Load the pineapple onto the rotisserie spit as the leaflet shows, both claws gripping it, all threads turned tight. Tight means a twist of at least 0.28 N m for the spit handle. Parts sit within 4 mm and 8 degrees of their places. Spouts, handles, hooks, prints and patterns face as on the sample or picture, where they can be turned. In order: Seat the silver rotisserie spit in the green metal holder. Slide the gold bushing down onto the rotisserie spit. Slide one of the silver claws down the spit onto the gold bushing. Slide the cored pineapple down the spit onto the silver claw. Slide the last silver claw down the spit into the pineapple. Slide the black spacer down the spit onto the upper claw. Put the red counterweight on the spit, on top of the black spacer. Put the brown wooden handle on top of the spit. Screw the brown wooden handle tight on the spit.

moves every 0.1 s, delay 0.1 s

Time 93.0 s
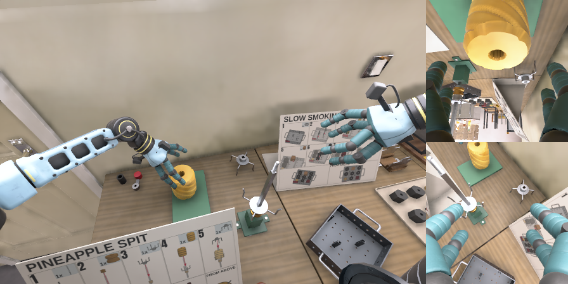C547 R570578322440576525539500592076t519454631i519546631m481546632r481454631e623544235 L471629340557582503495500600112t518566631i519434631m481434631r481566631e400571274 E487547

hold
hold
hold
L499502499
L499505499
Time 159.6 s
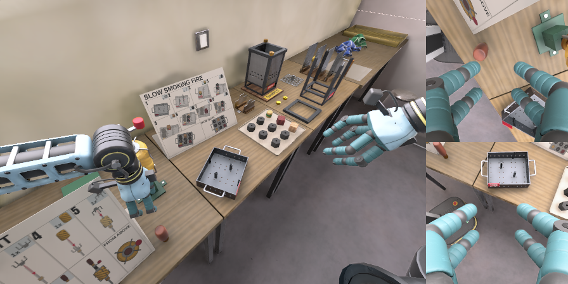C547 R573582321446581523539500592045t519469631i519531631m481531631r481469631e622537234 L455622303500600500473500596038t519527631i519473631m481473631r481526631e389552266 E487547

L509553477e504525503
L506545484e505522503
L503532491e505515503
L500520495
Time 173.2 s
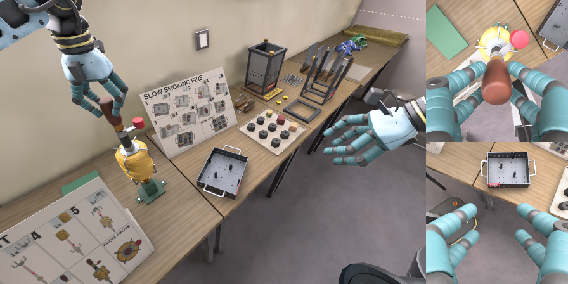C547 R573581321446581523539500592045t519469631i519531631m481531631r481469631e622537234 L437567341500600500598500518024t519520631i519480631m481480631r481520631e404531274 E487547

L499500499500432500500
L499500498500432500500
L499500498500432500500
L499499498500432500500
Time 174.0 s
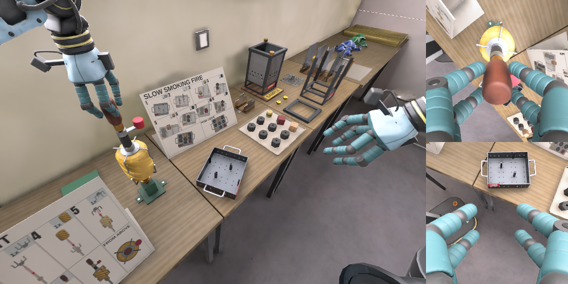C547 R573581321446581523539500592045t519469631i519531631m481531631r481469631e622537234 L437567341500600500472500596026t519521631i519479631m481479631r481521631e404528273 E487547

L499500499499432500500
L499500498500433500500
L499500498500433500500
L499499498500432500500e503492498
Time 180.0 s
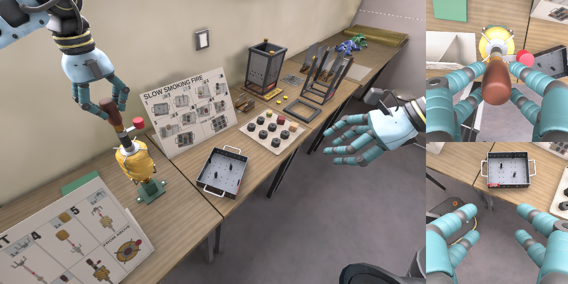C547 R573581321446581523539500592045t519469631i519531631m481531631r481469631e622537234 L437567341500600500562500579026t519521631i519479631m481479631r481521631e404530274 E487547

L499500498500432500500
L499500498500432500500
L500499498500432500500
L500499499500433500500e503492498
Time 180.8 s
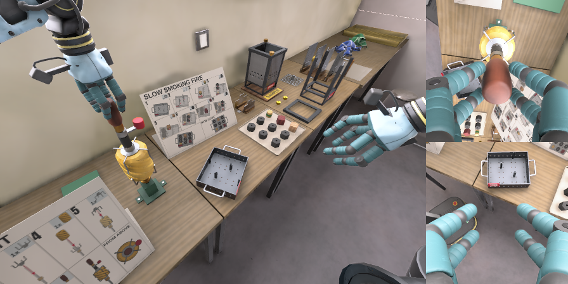C547 R573581321446581523539500592045t519469631i519531631m481531631r481469631e622537234 L437567341500600500416500555026t519521631i519479631m481479631r481521631e404527272 E487547

L499500499500432500500
L499499499500433500500t500495500i500505500m500505500r500495500
L499499499500433499500e504492498
L499499498500436500500t500495500i500505500m500505500r500495500
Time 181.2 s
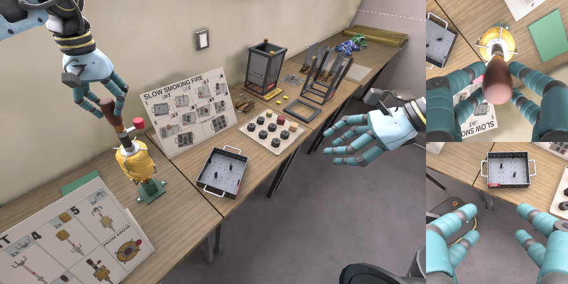C547 R573581321446581523539500592045t519469631i519531631m481531631r481469631e622537234 L437567341500600500401500485024t519520631i519480631m481480631r481520631e405525272 E487547

L499500498500455500500t500495500i500505500m500505500r500495500
L499499498500481500500t500499500i500505500m500505500r500499500
L499500498500516500500t500497498i500505498m500506498r500495498
L499501498500544500500t500491496i500513494m500513494r500486494
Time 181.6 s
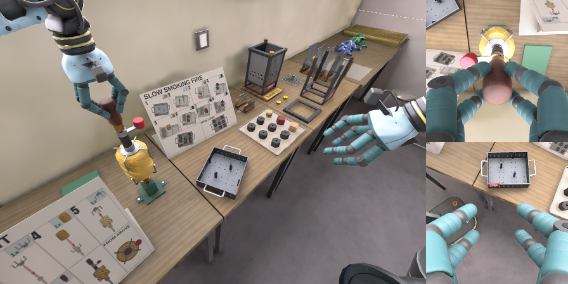C547 R573581321446581523539500592045t519469631i519531631m481531631r481469631e622537234 L437567341500600500425500434015t519516632i519485632m481485632r481516631e406522271 E487547

L499501499500561499500t500486494i500520490m500520490r500478490
L499501499500567499500t499486494i500520490r500478489
L499500498501568500500r500480490
L499500498501568500500t499488495
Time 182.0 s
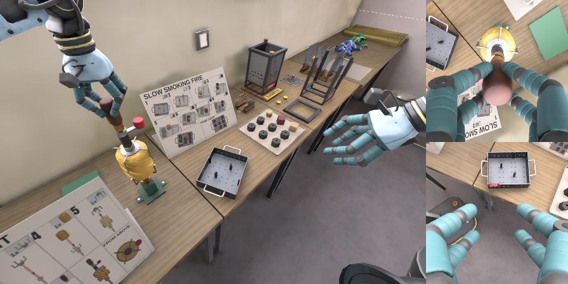C547 R573581321446581523539500592045t519469631i519531631m481531631r481469631e622537234 L437568341500600500400500500009t519513630i519487630m481488630r481513630e405525272 E487547

L499500498500568500500m500519491
L499500499500568500500
L499500499500568500500e500504502
L499500499501568500500
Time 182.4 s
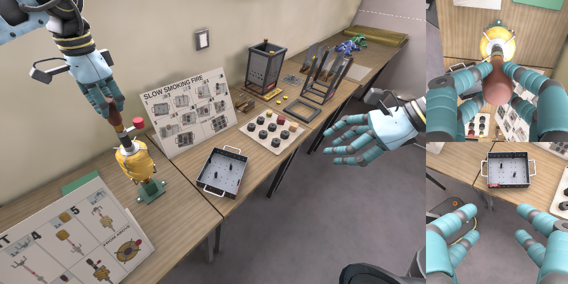C547 R573581321446581523539500592045t519469631i519531631m481531631r481469631e622537234 L437568341500600500433500574009t519513630i519487630m481488630r481513630e404528273 E487547

L499500498501567500500
L499500498501568500500
L499500498500568500500
L499500498500568500500
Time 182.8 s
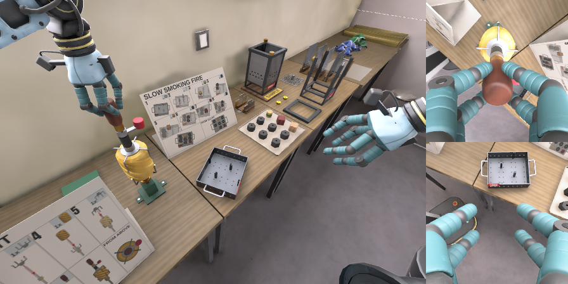C547 R573581321446581523539500592045t519469631i519531631m481531631r481469631e622537234 L437568341500600500509500600009t519513630i519487630m481488630r481513630e404529273 E487547

L499500499500568500500
L499500499501568500500
L499500498500568500500
L499500498500568500500e501501501
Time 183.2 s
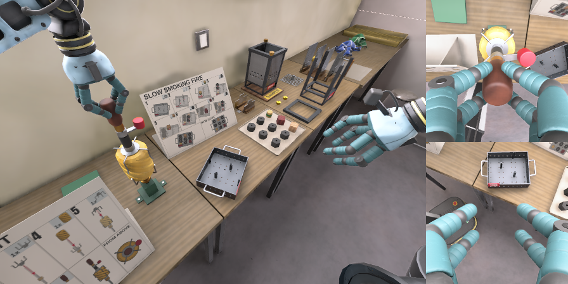C547 R573581321446581523539500592045t519469631i519531631m481531631r481469631e622537234 L437568341500600500580500560009t519513630i519487630m481488630r481513630e403532274 E487547

L499500498500568499500
L500500499500568499500
L499500499500567499500
L499500499500567500500
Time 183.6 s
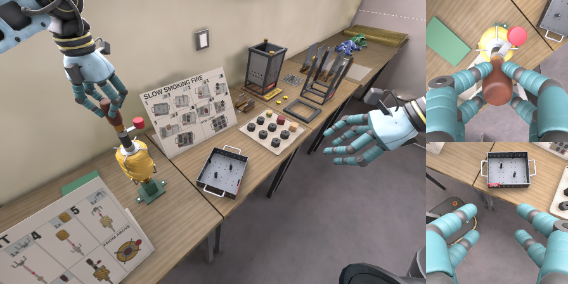C547 R573581321446581523539500592045t519469631i519531631m481531631r481469631e622537234 L437568341500600500598500481009t519513630i519487630m481488630r481513630e403532274 E487547

L499500498501568500500
L499500498501568499500
L499500498500568499500
L499500499500568500500
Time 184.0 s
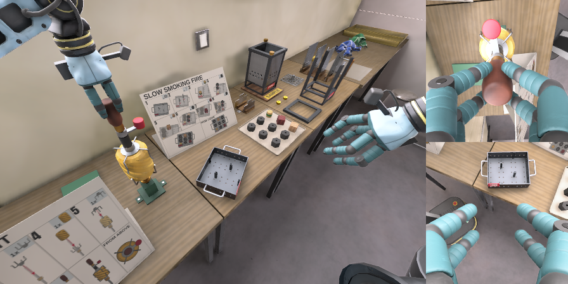C547 R573581321446581523539500592045t519469631i519531631m481531631r481469631e622537234 L437568341500600500552500415009t519513630i519487630m481488630r481513630e403534275 E487547

L499500499500568500500
L499500499500564500500
L499500498500545500500
hold
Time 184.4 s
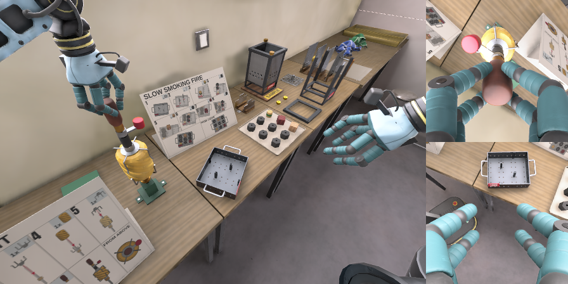C547 R573581321446581523539500592045t519469631i519531631m481531631r481469631e622537234 L437568341500600500475500403009t519513630i519487630m481488630r481513630e403536275 E487547

L500500498500507500500
hold
hold
hold
hold
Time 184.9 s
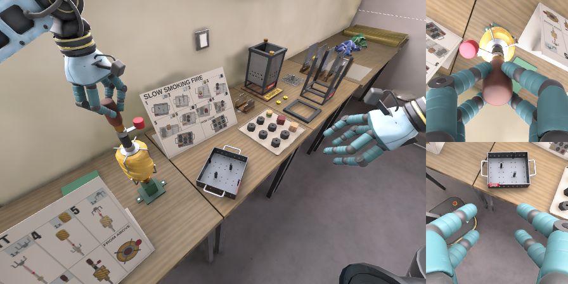C547 R573581321446581523539500592045t519469631i519531631m481531631r481469631e622537234 L437568341500600500464500407009t519513630i519487630m481488630r481513630e403536276 E487547

Lt499494498i500510496m500510496r500490496
L499499498500495500500t500499500i500499500m500501500r500501500
L498499498500477500500t500502500i500498500m500498500r500502500e500496498
L498500499500455500500t500504500i500496500m500496500r500504500
L498500499500440500500t500504500i500496500m500496500r500504500
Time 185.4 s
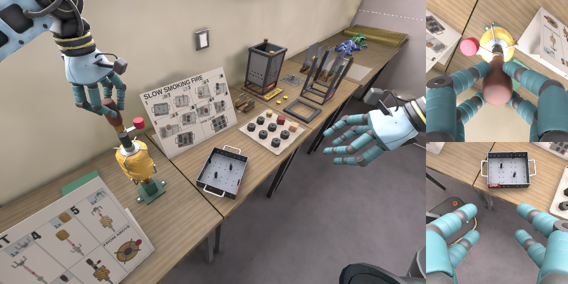C547 R573581321446581523539500592045t519469631i519531631m481531631r481469631e622537234 L437568341500600500472500404013t520514630i519485630m481486631r481515630e403536275 E487547

L499499498500434500500
L499499498500433500500
L499499498500432500500t499502500i500498500m500497500r500501500
L499499498500432500500t499502500r500502500
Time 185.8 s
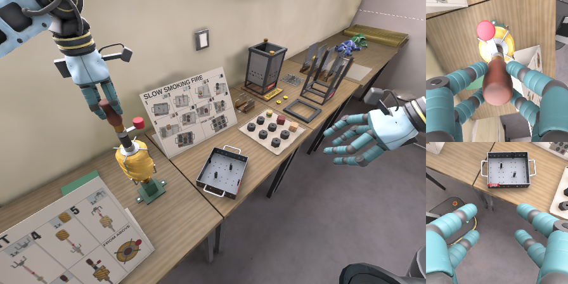C547 R573581321446581523539500592045t519469631i519531631m481531631r481469631e622537234 L437568341500600500555500417021t520518630i519481630m481482631r481519630e403534275 E487547

L499499498501432500500t499502500i500498500m500497500e500494498
L499499498501432500500t500502501r500502501
L499499498500432500500
L499499498500432500500
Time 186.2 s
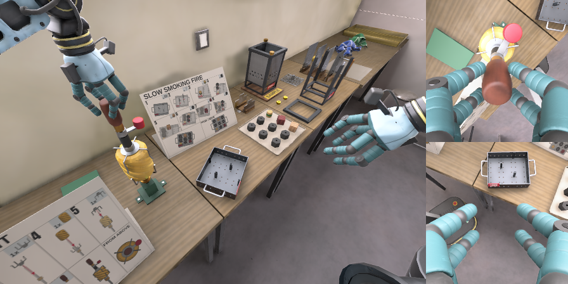C547 R573581321446581523539500592045t519469631i519531631m481531631r481469631e622537234 L437567340500600500599500485025t519521631i519479631m481479631r481521631e403533274 E487547

L499500498500432500500
L499500499500433500500i500499501
L499500499500433500500
L499499498500432500500e502493499
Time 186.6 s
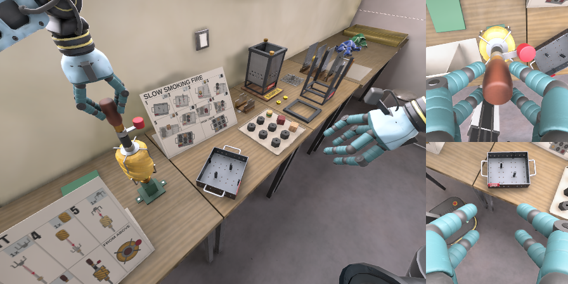C547 R573581321446581523539500592045t519469631i519531631m481531631r481469631e622537234 L437567341500600500578500563027t519521631i519479631m481479631r481521631e403531274 E487547

L499499498500432500500
L499499498500432500500
L499499499500432500500
L500500498500432500500
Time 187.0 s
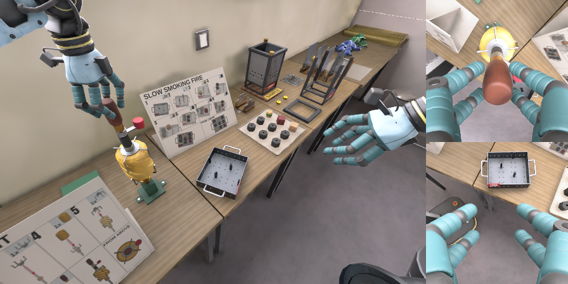C547 R573581321446581523539500592045t519469631i519531631m481531631r481469631e622537234 L437567341500600500505500600027t519521631i519478631m481479631r481521631e403529273 E487547

L499500498500432500500
L499500498500433500500e503492498
L499499499500433500500
L499499499500432500500
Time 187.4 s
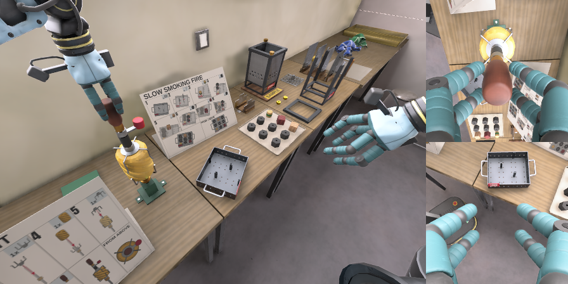C547 R573581321446581523539500592045t519469631i519531631m481531631r481469631e622537234 L437567340500600500430500571027t519521631i519478631m481479631r481521631e404527272 E487547

L499499498500432500500
L499500498500432500500
L500500498500432499500t500495500i500506500m500504501r500494500
L499500499500432499500
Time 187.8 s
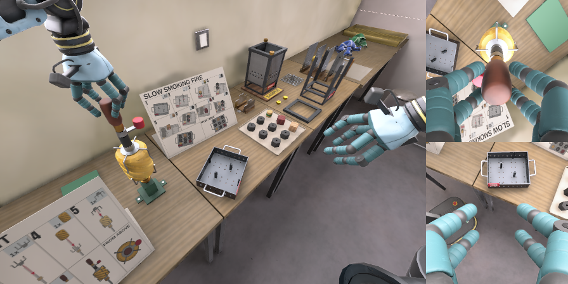C547 R573581321446581523539500592045t519469631i519531631m481531631r481469631e622537234 L437567340500600500400500496027t519521631i519478631m481479631r481521631e405525272 E487547

L499499499500436500500t500494500i500506500m500505500r500494500
L499499498500456500500t500494500i500506500m500506500r500494500
L499499498500481500500t500494500i500501500m500506500r500499500
L499500498500516500500t500497499i500505498m500506498r500495498
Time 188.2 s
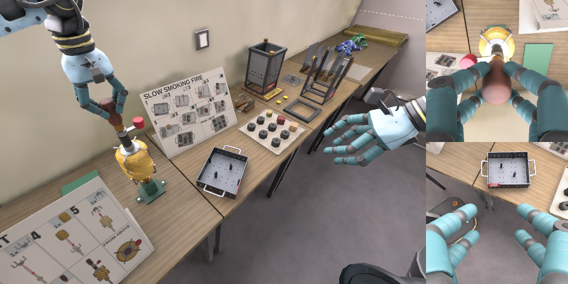C547 R573581321446581523539500592045t519469631i519531631m481531631r481469631e622537234 L437567340500600500425500434014t519514632i519484632m481483632r481515632e406523271 E487547

L499501498500544500500t500492496i500514494m500514494r500486494
L499501499500561500500t499487493i500522489m500521489r500478489e498505502
L499501499500567499500t499486493i500523489m500522489r500477489
L499501498500568500500t499488494
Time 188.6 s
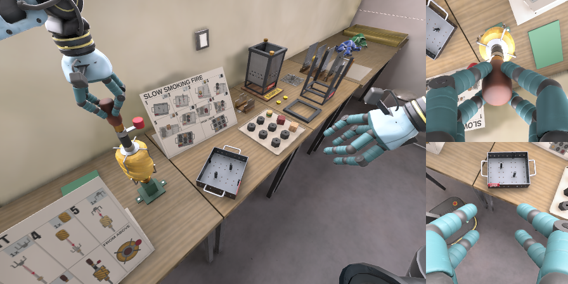C547 R573581321446581523539500592045t519469631i519531631m481531631r481469631e622537234 L437568341500600500402500479008t519511630i519487630m481486631r481514631e405525271 E487547

L499500498500568500500i500521490
L499500498500568500500
L499500499500568500500
L499500499500568500500
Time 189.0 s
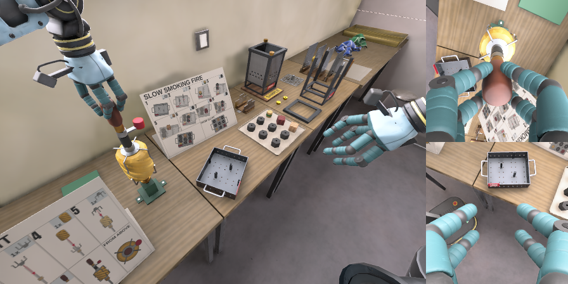C547 R573581321446581523539500592045t519469631i519531631m481531631r481469631e622537234 L437568341500600500419500559008t519511630i519487630m481486631r481514631e404527272 E487547

L499500498500568500500
L499500498500567500500e500503501
L499500498501567500500
L499500498501568500500
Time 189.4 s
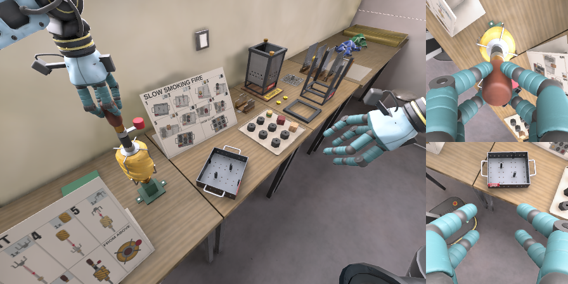C547 R573581321446581523539500592045t519469631i519531631m481531631r481469631e622537234 L437568340500600500489500599008t519511630i519487630m481486631r481514631e404529273 E487547

L499500498500568500500
L499500499500568500500
L499500499500568500500
L499500499501568500500
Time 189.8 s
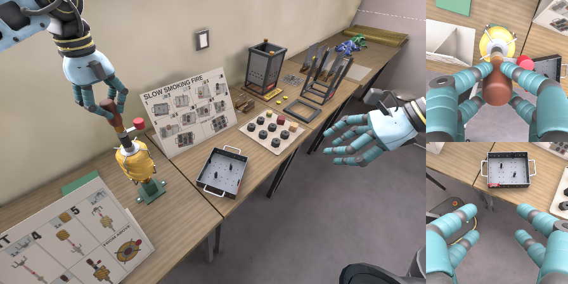C547 R573581321446581523539500592045t519469631i519531631m481531631r481469631e622537234 L437568341500600500566500575008t519511630i519487630m481486631r481514631e403531274 E487547

L499500498501568500500
L499500498501568500500
L499500498500568500500e501502501
L499500499500568500500
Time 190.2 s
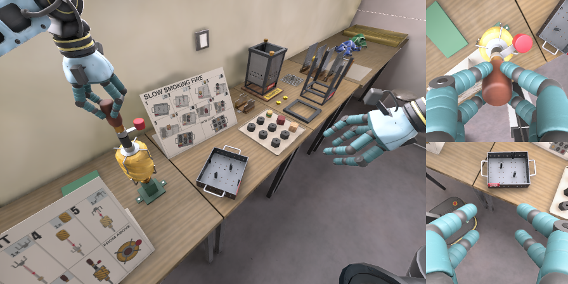C547 R573581321446581523539500592045t519469631i519531631m481531631r481469631e622537234 L437568340500600500600500502007t519511630i519488630m481487631r481514631e403533274 E487547

L499500499500568500500
L499500499500568499500
L499500498500568499500
L499500498500568499500
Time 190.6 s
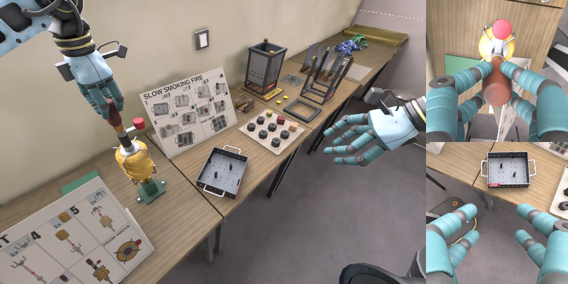C547 R573581321446581523539500592045t519469631i519531631m481531631r481469631e622537234 L437568340500600500569500427007t519511630i519488630m481487631r481514631e403534275 E487547

L499500498501568500500
L499500499501568500500
L499500499500564500500
L499500499500544500500
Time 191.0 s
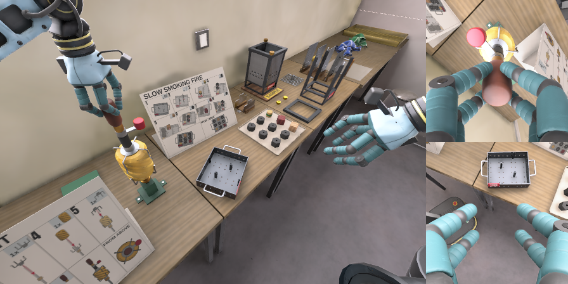C547 R573581321446581523539500592045t519469631i519531631m481531631r481469631e622537234 L437568340500600500492500400007t519511630i519488630m481487631r481514631e403535275 E487547

L499500499500523499500
L499500498500507499500
hold
hold
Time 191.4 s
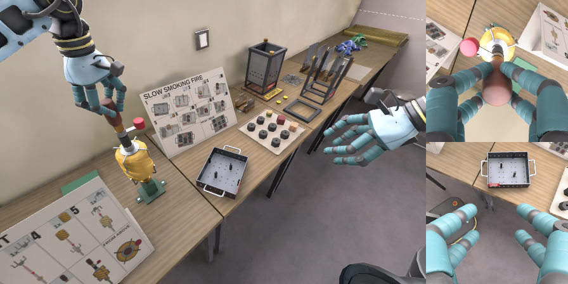C547 R573581321446581523539500592045t519469631i519531631m481531631r481469631e622537234 L437568340500600500464500407007t519511630i519488630m481487631r481514631e403536275 E487547

hold
Lt499489495i500520490m500520490r500479490
L499499499500495500500t499494497i500514493m500514493r500485493
L499499499500476500500t499503500i500501498m500502498r500498498e501495499
L499500499500455500500t499509501i500492500m500493500r500507500
L499499498500440500500t499509502i500491501m500492501r500508501
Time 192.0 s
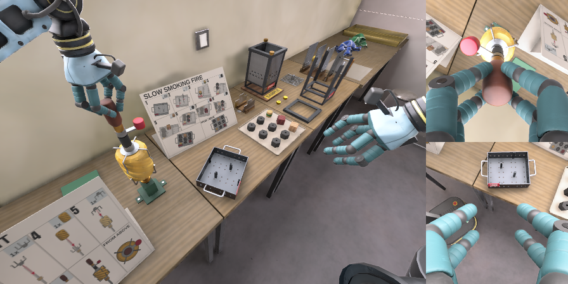C547 R573581321446581523539500592045t519469631i519531631m481531631r481469631e622537234 L437568341500600500472500404010t519513630i519487630m481486630r481514631e403536275 E487547

L499499498500434500500t499508501i500491501m500493501r500507501
L499499498500433500500t500504501i500495501m500496501
L499499498500432500500t500501500i500499500m500499500r500501500
L499499498500432500500t500499500
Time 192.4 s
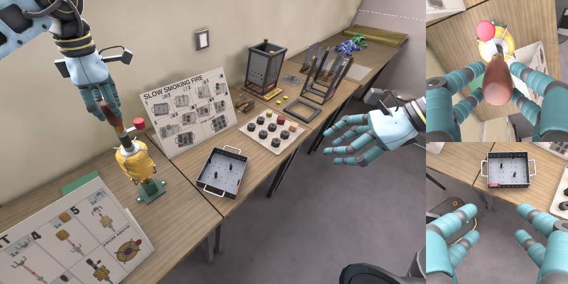C547 R573581321446581523539500592045t519469631i519531631m481531631r481469631e622537234 L437568341500600500547500411028t518522631i519478631m481478631r481522631e403534275 E487547

L499499499500432500500i500501500r500499500
L499499499500433500500e501494498
L499500498500432500500
L499499498501432500500
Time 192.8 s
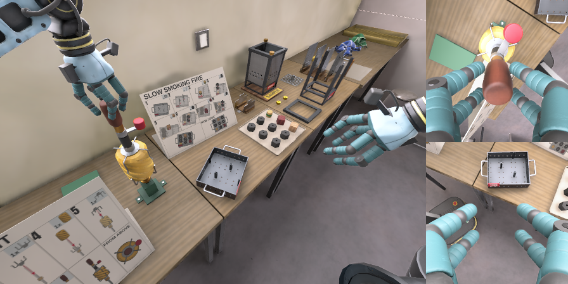C547 R573581321446581523539500592045t519469631i519531631m481531631r481469631e622537234 L437568341500600500597500475027t518522631i519478631m481478631r481522631e403533275 E487547

L499500498500432500500
L499499498500432500500
L499500499500432500500
L499499499500432500500
